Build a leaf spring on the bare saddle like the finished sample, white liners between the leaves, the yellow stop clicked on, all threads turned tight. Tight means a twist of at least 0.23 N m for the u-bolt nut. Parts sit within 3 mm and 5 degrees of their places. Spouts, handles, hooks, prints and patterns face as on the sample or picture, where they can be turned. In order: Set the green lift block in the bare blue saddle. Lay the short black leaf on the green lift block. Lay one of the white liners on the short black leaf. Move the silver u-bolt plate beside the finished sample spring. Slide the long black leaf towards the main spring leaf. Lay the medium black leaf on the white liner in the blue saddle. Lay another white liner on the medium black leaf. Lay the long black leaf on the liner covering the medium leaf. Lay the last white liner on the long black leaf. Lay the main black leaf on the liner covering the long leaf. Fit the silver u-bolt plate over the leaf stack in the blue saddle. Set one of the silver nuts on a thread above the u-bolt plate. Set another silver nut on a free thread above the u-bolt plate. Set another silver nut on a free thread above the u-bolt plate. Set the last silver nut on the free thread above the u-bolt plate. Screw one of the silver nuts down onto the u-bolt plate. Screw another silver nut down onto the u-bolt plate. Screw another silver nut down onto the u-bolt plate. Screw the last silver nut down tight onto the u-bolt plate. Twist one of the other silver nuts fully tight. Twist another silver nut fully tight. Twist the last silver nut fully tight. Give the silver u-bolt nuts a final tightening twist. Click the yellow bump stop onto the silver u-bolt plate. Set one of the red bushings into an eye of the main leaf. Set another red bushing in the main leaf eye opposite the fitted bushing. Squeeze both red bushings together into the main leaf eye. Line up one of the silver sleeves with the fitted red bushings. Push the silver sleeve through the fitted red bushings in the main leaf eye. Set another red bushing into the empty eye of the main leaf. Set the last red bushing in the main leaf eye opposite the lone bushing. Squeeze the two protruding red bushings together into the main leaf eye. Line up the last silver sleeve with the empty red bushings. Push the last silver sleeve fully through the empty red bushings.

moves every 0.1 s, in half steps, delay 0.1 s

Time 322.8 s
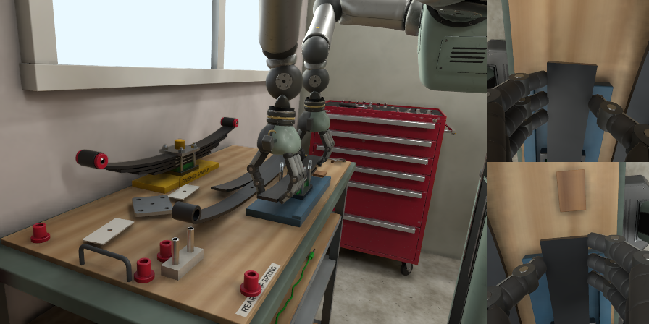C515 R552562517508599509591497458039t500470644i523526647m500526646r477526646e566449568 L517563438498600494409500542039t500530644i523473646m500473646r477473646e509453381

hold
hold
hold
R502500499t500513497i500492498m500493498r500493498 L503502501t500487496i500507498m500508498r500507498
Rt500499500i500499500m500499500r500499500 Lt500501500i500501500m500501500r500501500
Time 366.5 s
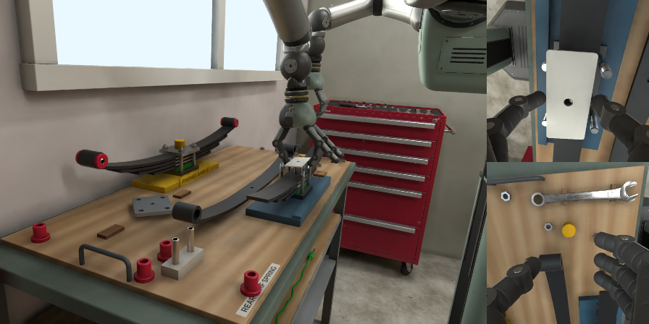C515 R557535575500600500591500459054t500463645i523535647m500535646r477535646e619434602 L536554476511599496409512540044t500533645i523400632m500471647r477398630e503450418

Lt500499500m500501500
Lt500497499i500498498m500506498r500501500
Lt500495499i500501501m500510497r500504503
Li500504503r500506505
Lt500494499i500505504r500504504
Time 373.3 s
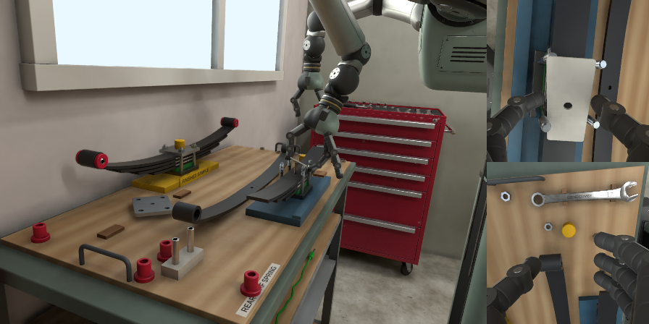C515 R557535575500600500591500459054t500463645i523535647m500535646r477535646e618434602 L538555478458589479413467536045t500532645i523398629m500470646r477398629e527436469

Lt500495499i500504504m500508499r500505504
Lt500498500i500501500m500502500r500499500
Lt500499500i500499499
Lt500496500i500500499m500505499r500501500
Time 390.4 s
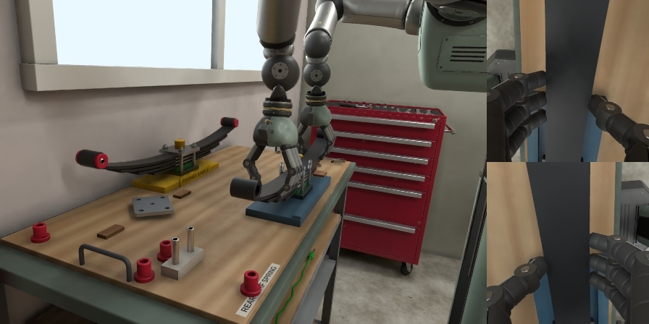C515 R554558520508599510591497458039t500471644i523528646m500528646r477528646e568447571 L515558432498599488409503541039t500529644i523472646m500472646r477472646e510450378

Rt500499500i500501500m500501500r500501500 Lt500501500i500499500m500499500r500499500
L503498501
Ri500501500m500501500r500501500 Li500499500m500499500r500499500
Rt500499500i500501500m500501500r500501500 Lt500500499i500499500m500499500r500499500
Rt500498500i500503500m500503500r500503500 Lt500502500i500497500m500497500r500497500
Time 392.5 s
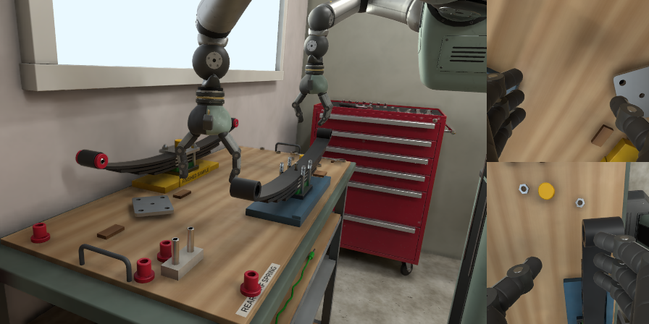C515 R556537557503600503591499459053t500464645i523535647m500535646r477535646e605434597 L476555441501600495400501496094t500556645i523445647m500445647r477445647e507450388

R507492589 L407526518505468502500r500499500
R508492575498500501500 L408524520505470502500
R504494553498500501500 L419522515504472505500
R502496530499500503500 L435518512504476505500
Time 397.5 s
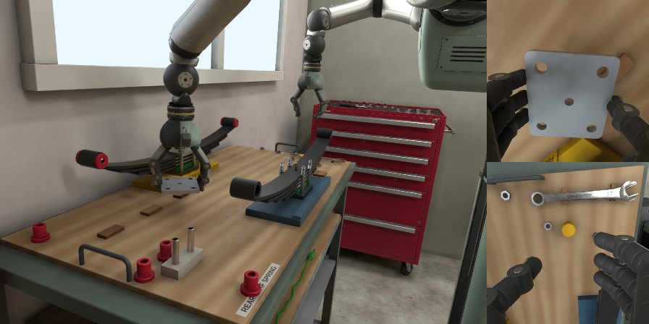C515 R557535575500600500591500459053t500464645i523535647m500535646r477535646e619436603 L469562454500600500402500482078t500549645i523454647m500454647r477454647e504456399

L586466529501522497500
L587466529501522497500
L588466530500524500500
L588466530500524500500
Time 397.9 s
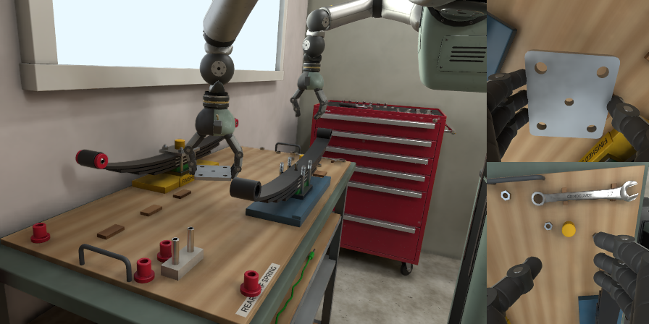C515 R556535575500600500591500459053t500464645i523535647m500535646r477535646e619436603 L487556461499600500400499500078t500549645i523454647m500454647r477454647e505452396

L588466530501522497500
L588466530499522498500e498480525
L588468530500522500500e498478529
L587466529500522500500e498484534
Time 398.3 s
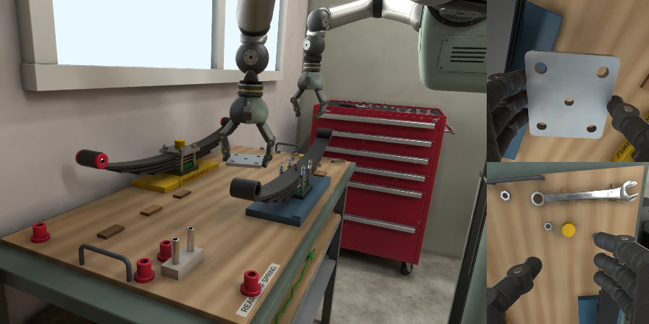C515 R557535575500600500591500459053t500464645i523535647m500535646r477535646e619436603 L507549467500600500401500517078t500549645i523454647m500454647r477454647e505448400

L587466529499522498500e498476538
L588466530501522497500e503458549
L586468529502522499500e505460555
L579480524500520500500e503480556
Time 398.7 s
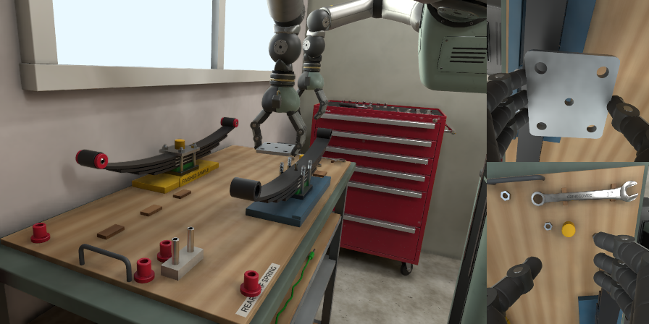C515 R557535575500600500591500459053t500464645i523535647m500535646r477535646e619436603 L526543474500600500406500533078t500549645i523454647m500454647r477454647e505440410

L566498521499518498500e502498552
L538522511e499516536
L514536502e496528520
L503526497500500500500e496520506
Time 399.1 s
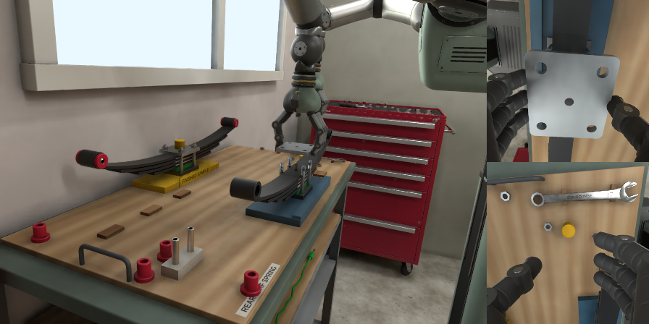C515 R557535576500600500591500459053t500464645i523535647m500535646r477535646e619436603 L535547477500600499409501541078t500549645i523454647m500454647r477454647e504443419

L500508496e498506501
Le499500498
hold
hold
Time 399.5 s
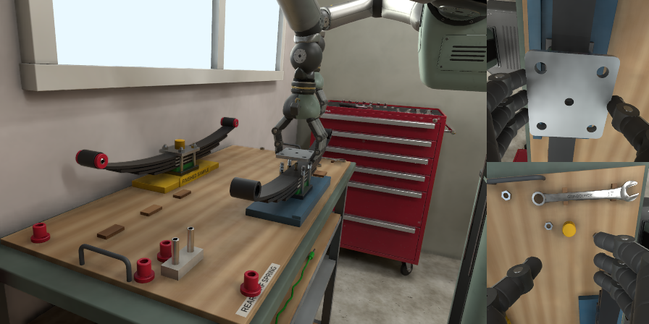C515 R557535575500600500591500459053t500464645i523535647m500535646r477535646e619436603 L535548477500600499409500541078t500549645i523454647m500454647r477454647e504444419

L502500499
L501506497501502502500
L503510497
L505510496499500503500
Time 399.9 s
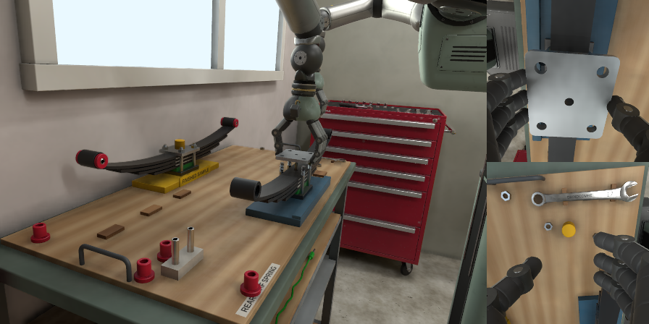C515 R557535575500600500591500459053t500464645i523535647m500535646r477535646e619436603 L535550477500600500409500541078t500549645i523454647m500454647r477454647e504445420

L505510496
L504508498
L502506499
L501502497
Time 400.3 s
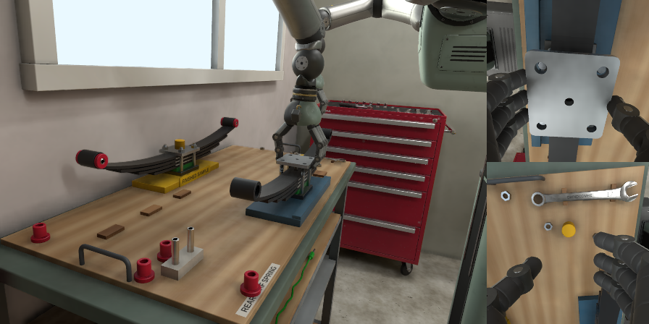C515 R557535575500600500591500459053t500464645i523535647m500535646r477535646e619436603 L535553477499600499409499541078t500549645i523454647m500454647r477454647e504447421

hold
hold
hold
L502508499
L501518497
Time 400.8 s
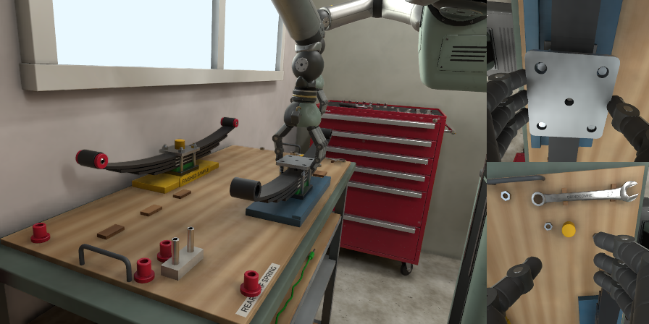C515 R557535575500600500591500459053t500464645i523535647m500535646r477535646e619436603 L535553477499600499409499541078t500549645i523454647m500454647r477454647e504448421

L501516497
L501508497
hold
hold
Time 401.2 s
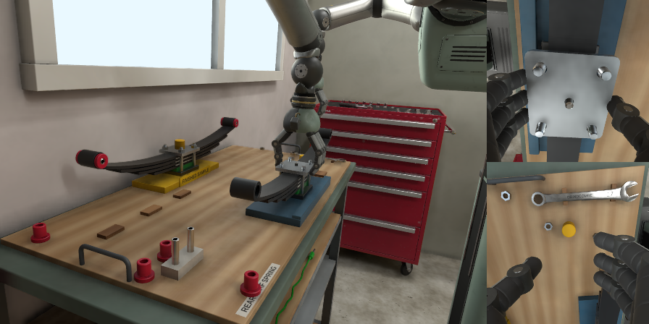C515 R557535575500600500591500459053t500464645i523535647m500535646r477535646e619436603 L535557477499600499409499541078t500549645i523454647m500454647r477454647e504450422

hold
L501498497t500477498i500513499m500513499r500513499
Lt500501500i500500501m500500501r500500501
Li500499500m500499500r500499500
hold
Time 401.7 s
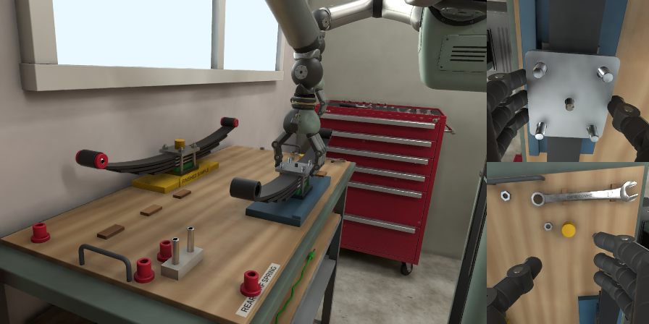C515 R557535575500600500591500459053t500464645i523535647m500535646r477535646e619436603 L535558477499600499409499541081t500551645i523453647m500453647r477453647e504450422

Lt500499500i500499500m500499500r500499500
Lt500501500i500499500m500499500r500499500
Lt500504500i500495500m500495500r500495500
Lt500506500i500494500m500494500r500494500
Lt500505500
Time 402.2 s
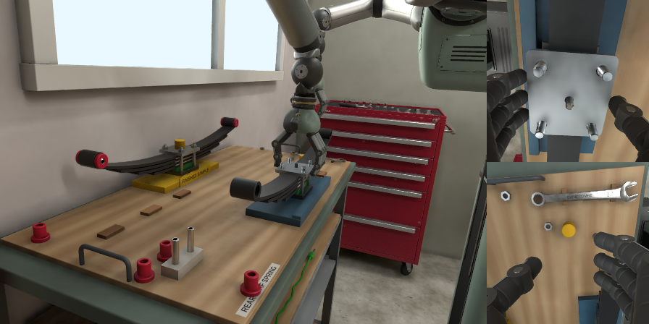C515 R557535575500600500591500459053t500464645i523535647m500535646r477535646e619436603 L535557477499600499409499541087t500554645i523449647m500450647r477450647e504450422

Lt500502500
hold
hold
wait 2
L502478499
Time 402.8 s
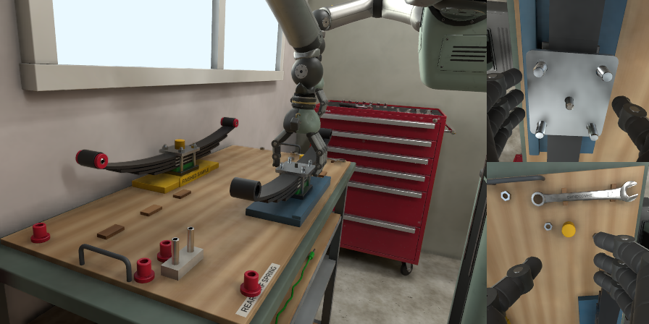C515 R557535575500600500591500459053t500464645i523535647m500535646r477535646e619436603 L535557477499600499409499541093t500556645i523446647m500446647r477446647e504450422

L502458499
L501452497
L501458497e505468491
L501474497e503480497
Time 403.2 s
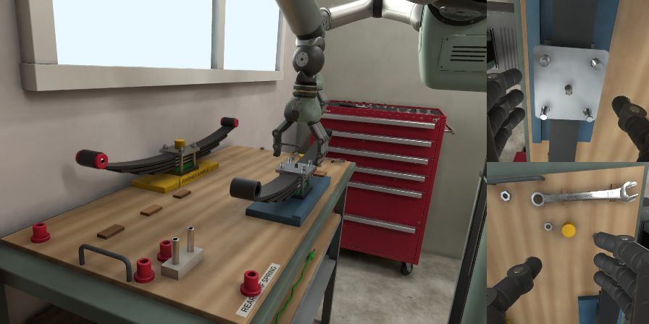C515 R557535575500600500591500459053t500464645i523535647m500535646r477535646e619436603 L535548477498600499409499541093t500556645i523446647m500446647r477446647e504444420

Le502492499
hold
hold
Ri500501500r500501501 L502498499
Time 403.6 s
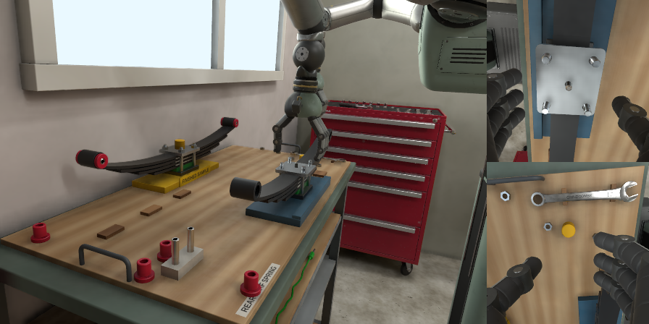C515 R557535575500600500591500459053t500464645i523535647m500535646r477535646e619437602 L535547477499600499409499541093t500556645i523446647m500446647r477446647e505442420

Rt500494502i500510501m500506501r500511502
Rt500481504i500529501m500518503r500531501
Rt500472503i500551492m500531502r500546495
Rt500469500i500553484m500532499r500549487
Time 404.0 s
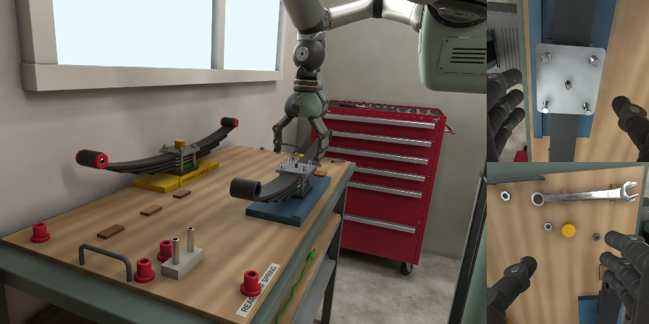C515 R557535575500600500591500459085t500449648i523562648m500552650r477563648e619437602 L535547477499600499409499541093t500556645i523446647m500446647r477446647e505443420

Rt500479498i500539482m500522497r500537483
Rt500485496r500518489
Ri500509493r500506495
Rt500495498r500504496
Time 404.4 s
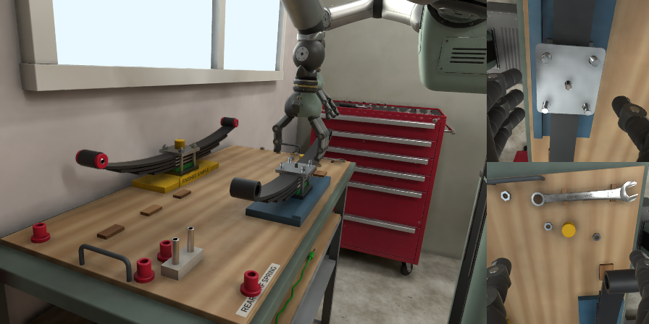C515 R557535575500600500591500459126t500427646i523601631m500573647r477595636e619437602 L535547477499600499409499541093t500556645i523446647m500446647r477446647e505443420

R500498500t500500499m500499500r500507493 L500498496
R494504505500496500500t500505500m500495500 L489496485
R487512515500492500500t500508500m500492500 L475492469
R478520525500486500500t500510500m500490500 L458486451
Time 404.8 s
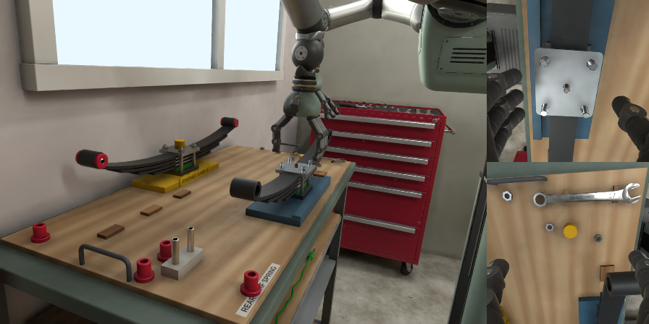C515 R555537577500600500592500462120t500430645i523602629m500568647r477597634e618437602 L533546474498600499409499541093t500556645i523446647m500446647r477446647e505442416

R471528533500482500500t500510499m500490499 L443482438501500497500
R464532538500480500500t500508499m500490499 L436482430
R463534541502480499500t500506499m500490499 L431480426e517488402
R462534543501480502500t500506500m500490500e465528496 L431480426e522488409
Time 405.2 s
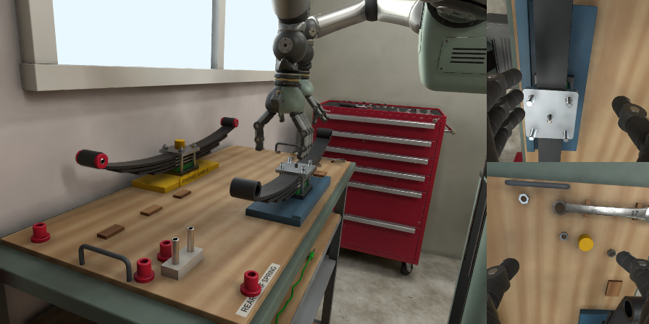C515 R547544586501600500597499476097t500440645i523602629m500555646r477598633e612440601 L519543460500600500409500541093t500556645i523446647m500446647r477446647e507440394

R465534544501478502500t500506500m500489500 L431480426e526494416
R465536544501478502500t500508500m500488496 L434480427
R461534544501478502500t500509500m500488491e457528487 L434478427
R462534543500480500500t500509500m500489487e459536488 L439480433
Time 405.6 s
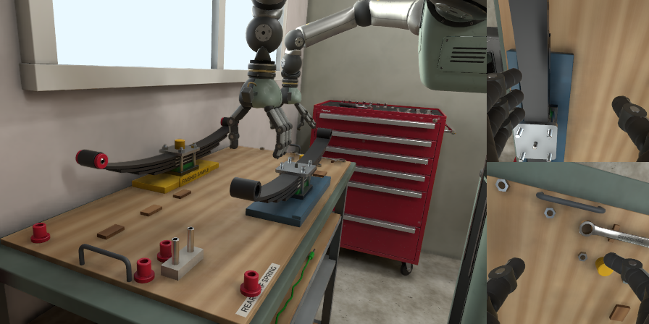C515 R539552596500600500600500492075t500448645i523602629m500540643r477598633e604446600 L503538444500600500409500541093t500556645i523446647m500446647r477446647e514440376

R462534543500480500500t500508497m500490488e458536486 L448484444499500498500
R463534545501478502500t500508494m500490492e457536482 L465488461
R463534545501478502500t500509492m500490497e456536480 L481492478
R466536546501478502500t500509489m500494499e451536474 L493496490
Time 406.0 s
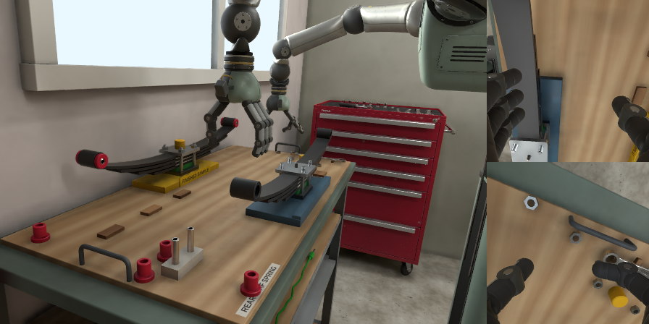C515 R530560606501600500600499509052t500458640i523602629m500528631r477598633e595454596 L494536435501600500409501541093t500556645i523446647m500446647r477446647e517440369

R465534544501478502500t500510489m500495500e446536467
R467530539503482501500t500510492m500496500e447540465
R473528532502486499500t500508496e451548460
R481516522500488500500t500507499e461536467
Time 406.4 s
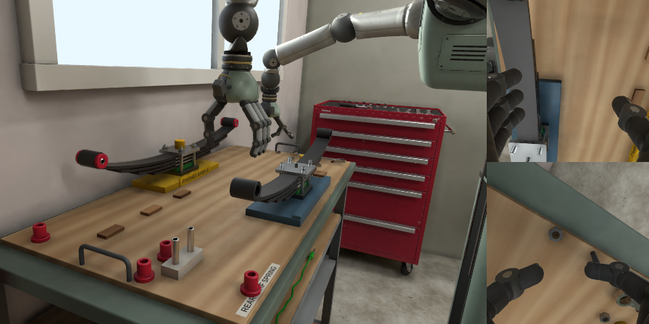C515 R522568615501600500597499523034t500470629i523602629m500522631r477598633e585463589 L494536434501600500409501541093t500556645i523446647m500446647r477446647e517440369

R491506513501492502500t500506500
Rt500504500m500499499
R503500501t500505499i500498502m500494498r500503497
Rt500502500i500501500m500501500r500505496
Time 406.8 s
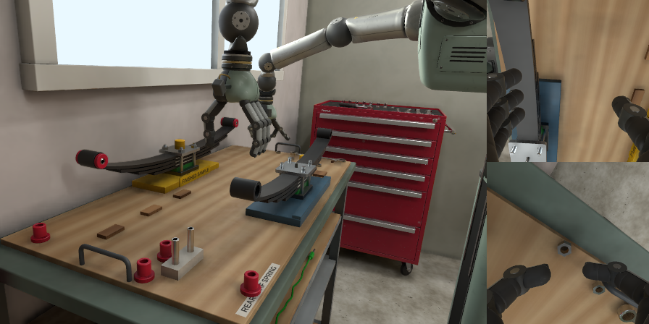C515 R521569617500600500597500526027t500476629i523602629m500520630r477598634e583464587 L494536434501600500409501541093t500556645i523446647m500446647r477446647e517440369

Rt500501499i500500501m500498499
Rt500500501i500500499m500503501r500504496
Rr500503497
Ri500501499r500503497
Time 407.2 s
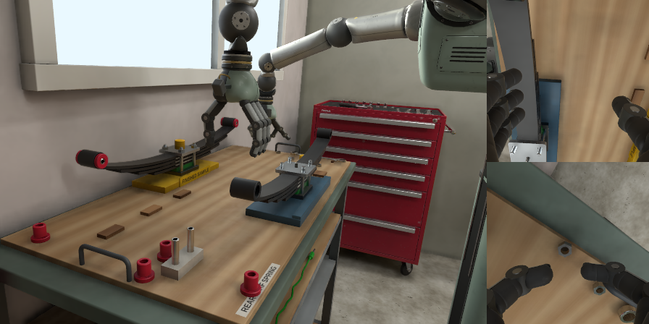C515 R521569617500600500597500526026t500477629i523601630m500521630r477599632e582464587 L494536434501600500409501541093t500556645i523446647m500446647r477446647e517440369

R505498498r500503498
Rt500500499
Rr500503497
Rr500502498
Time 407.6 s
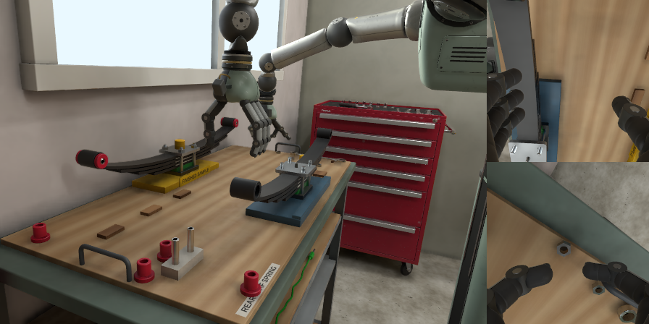C515 R521569617500600500597500526027t500477629i523603629m500521630r477601630e583464587 L494536434501600500409501541093t500556645i523446647m500446647r477446647e517440369

hold
R502506499500502500500
R501522497500506500500
R500534496500506500500
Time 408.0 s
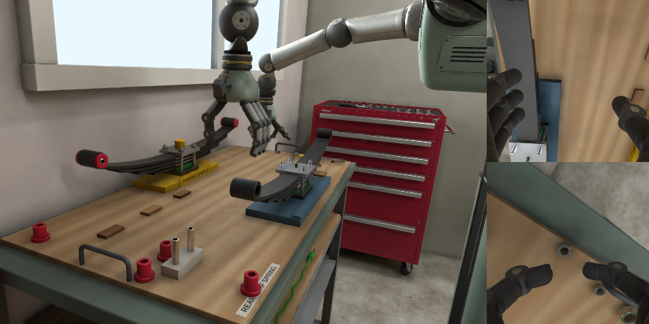C515 R521571617500600500597500524027t500477629i523603629m500521630r477603629e582466586 L494536434501600500409501541093t500556645i523446647m500446647r477446647e517440369

R499536498500506500500
R501532497
R504526498
R504520498
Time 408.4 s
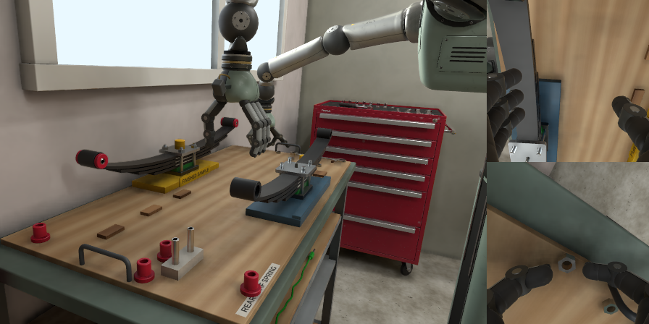C515 R520579617500600500598500522027t500477629i523603629m500521630r477603629e579472583 L494536434501600500409501541093t500556645i523446647m500446647r477446647e517440369

R504512498
R504504498
R504504498t500500501
hold
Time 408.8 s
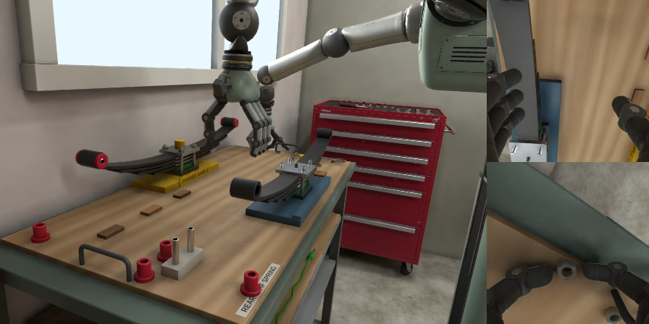C515 R520580617500600500598500522027t500477628i523603629m500522630r477603629e578474582 L494536434501600500409501541093t500556645i523446647m500446647r477446647e517440369

Rm500500501
Rt500503501m500497501
Rt500504501m500496501
Rm500496501
Rt500503501m500496501
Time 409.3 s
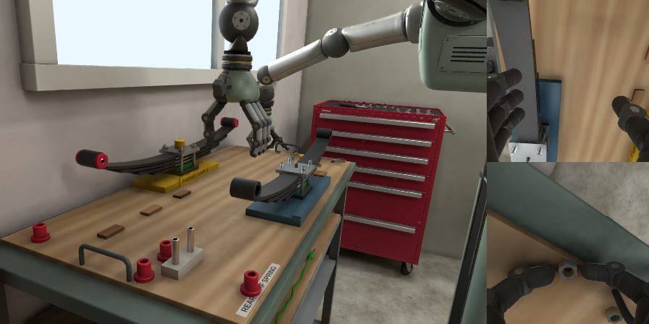C515 R520580617500600500598500522022t500479628i523603629m500519630r477603629e578474582 L494536434501600500409501541093t500556645i523446647m500446647r477446647e517440369

Rt500503501m500496501
Rm500495501
Rt500503500m500495500
Rt500503500m500495500
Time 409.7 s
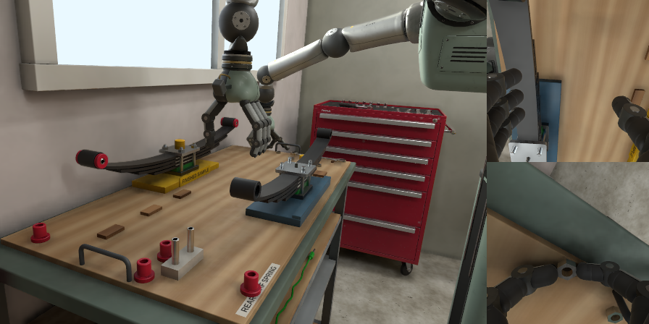C515 R520580617500600500598500522014t500482629i523603629m500514630r477603629e578474582 L494536434501600500409501541093t500556645i523446647m500446647r477446647e517440369

Rt500499500m500499499r500499501
Rt500501499i500495504m500496498r500495504
Ri500494505r500494505
Rt500502500i500494505m500495499r500494505
Ri500494505m500496499r500494505
Ri500494505r500494505
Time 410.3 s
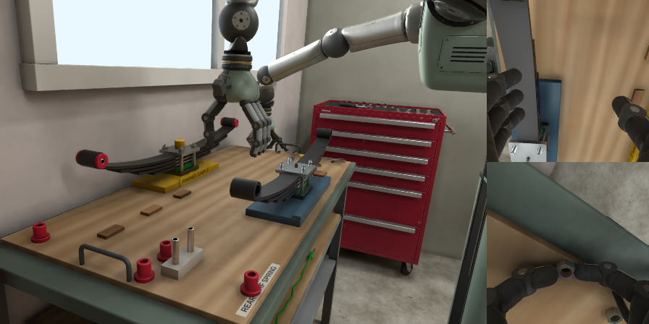C515 R520580617500600500598500522013t500482628i523598633m500513629r477597633e578474582 L494536434501600500409501541093t500556645i523446647m500446647r477446647e517440369

Rt500503500i500493505m500496499r500493505
R505500498i500493504
R505496498
R505486498i500495503r500497501
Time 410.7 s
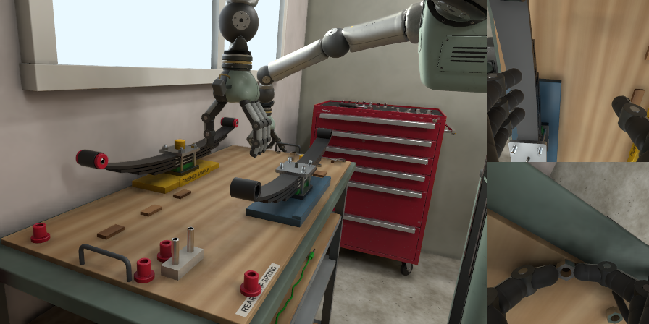C515 R520580617500600500598500522013t500482628i523588640m500513630r477589640e579473582 L494536434501600500409501541093t500556645i523446647m500446647r477446647e517440369

R504472498t500503499i500494503m500495498r500497502
R504450498t500504499r500496502
R505428498r500496502
R506418493
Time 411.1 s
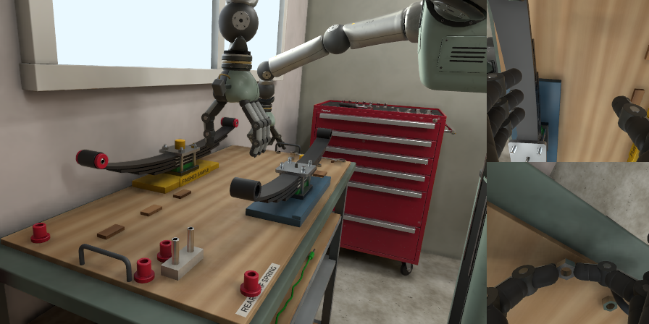C515 R520572617500600500598500522012t500483629i523583643m500513630r477585642e582466586 L494536434501600500409501541093t500556645i523446647m500446647r477446647e517440369

R506422484
R509434467
R514452448500502500500
R514468430
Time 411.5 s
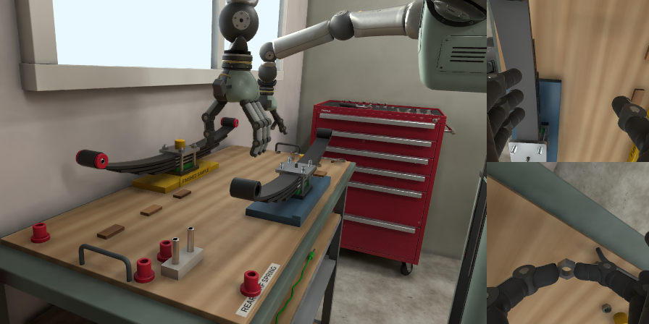C515 R521557611500600501598500521012t500483629i523582643m500513630r477583643e588455592 L494536434501600500409501541093t500556645i523446647m500446647r477446647e517440369

R517480416499502498500
R518486409499502498500
R517488407500502500500
R519488406498502501500
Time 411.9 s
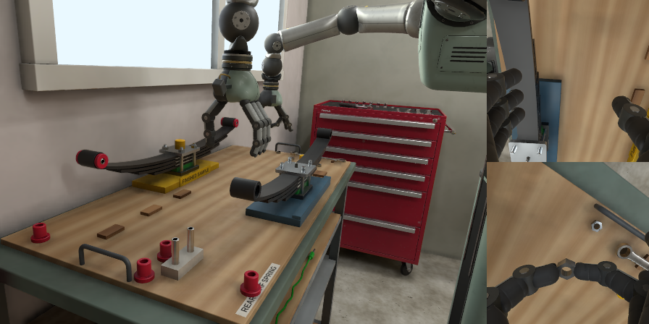C515 R524553593500600501598500520012t500483629i523582643m500513630r477583643e593452594 L494536434501600500409501541093t500556645i523446647m500446647r477446647e517440369

R519488406498504501500
R517488407
R518488409
R517488407499502498500e474480481
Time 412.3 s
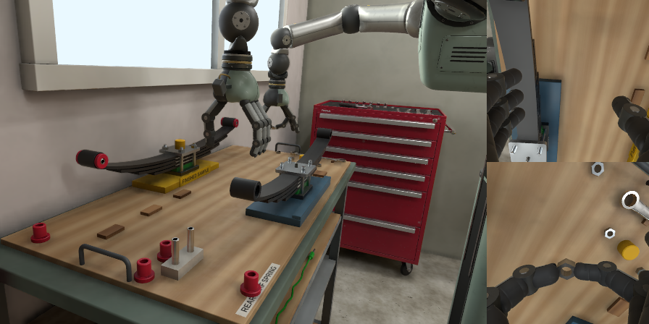C515 R528550572500600501598500518012t500483629i523582643m500513630r477583643e592452594 L494536434501600500409501541093t500556645i523446647m500446647r477446647e517440369

R518490409e470474478
R517488407500502500500e470484478
R519488406e466492474
R518488409498502501500e464490470
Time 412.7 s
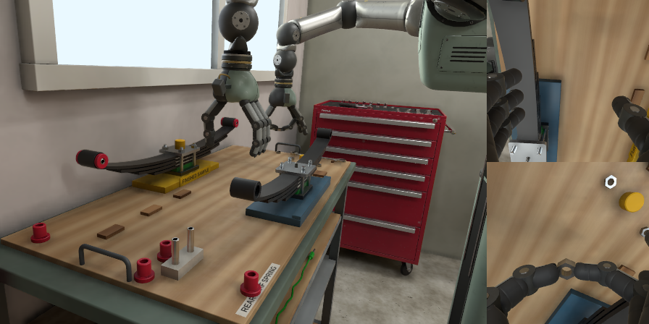C515 R531548552500600501599500516012t500483629i523582643m500513630r477583643e586447589 L494536434501600500409501541093t500556645i523446647m500446647r477446647e517440369

R518488409498504501500e462476464
R518488409e456480456
R518488409e455494454
R518488409499502498500e459496457
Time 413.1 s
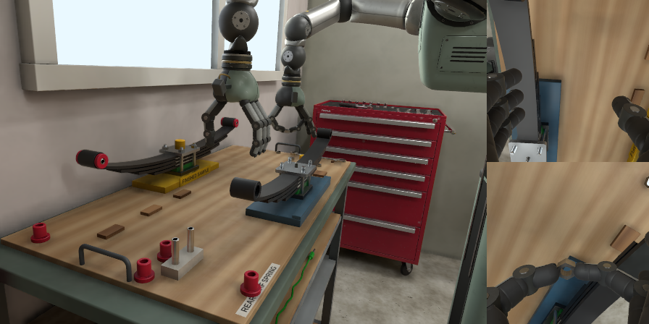C515 R535546531500600501599500514012t500483629i523582643m500513630r477583643e577444581 L494536434501600500409501541093t500556645i523446647m500446647r477446647e517440369

R518488409e455496450
R518486409500502500500e455478439
R518488409e457476434
R518488409498502501500e461486434
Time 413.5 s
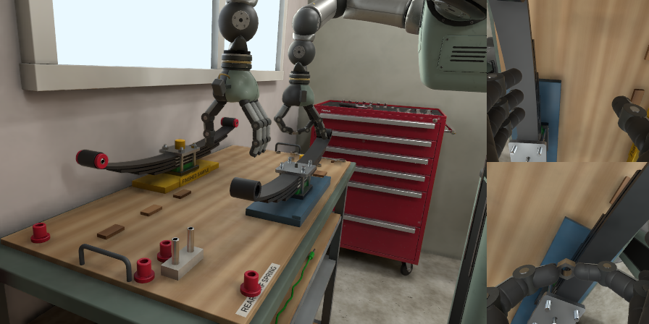C515 R538543511500600501599500513012t500483629i523582643m500513630r477583643e567440567 L494536434501600500409501541093t500556645i523446647m500446647r477446647e517440369

R520488408498502501500e463500438
R519488410498502501500e465504432
R518490413500502500500
R515506427500502500500
